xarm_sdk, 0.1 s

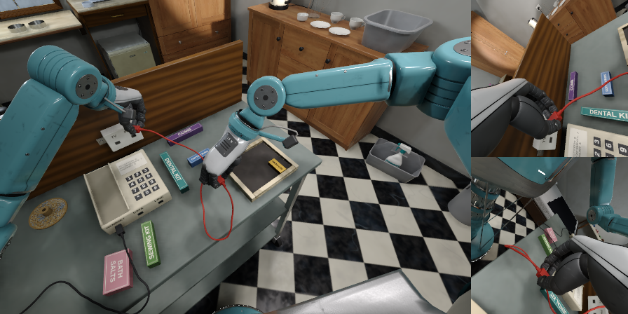R 413 -56 139, 19 9 -98, -44 90 0, 10, tips 16 34 124, 24 59 126, 7 59 125. L 588 125 191, 6 15 -99, -92 39 1, 11, tips 15 -33 124, 23 -60 125, 6 -59 125. Base. Camera 128 -20 554, 62 -16 -77, -26 -97 0
right.set_servo_cartesian([412.6, -55.9, 138.7, -179.9, 11.9, -154.0])
right.set_gripper_position(93)
right.move_thumb(16.4, 33.6, 124.3)
right.move_index(23.6, 59.5, 125.7)
right.move_middle(6.9, 58.6, 125.5)
left.set_servo_cartesian([587.7, 124.8, 191.4, 179.7, 9.0, -113.3])
left.set_gripper_position(99)
left.move_thumb(15.1, -33.2, 123.9)
left.move_index(22.9, -59.7, 124.9)
left.move_middle(6.0, -58.9, 125.0)
base.move(0.0, 0.0, 0.0)

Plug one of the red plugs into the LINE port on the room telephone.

right.set_servo_cartesian([402.5, -18.8, 103.9, -179.9, 11.3, -151.0])
right.set_gripper_position(0)
right.move_thumb(18.7, 54.1, 117.1)
right.move_index(21.8, 48.5, 121.6)
right.move_middle(6.0, 49.0, 120.9)
left.set_servo_cartesian([590.6, 135.7, 164.2, 179.8, 8.5, -114.6])
left.set_gripper_position(0)
left.move_thumb(16.1, -46.1, 119.9)
left.move_index(22.0, -52.7, 122.2)
left.move_middle(5.7, -52.7, 122.2)
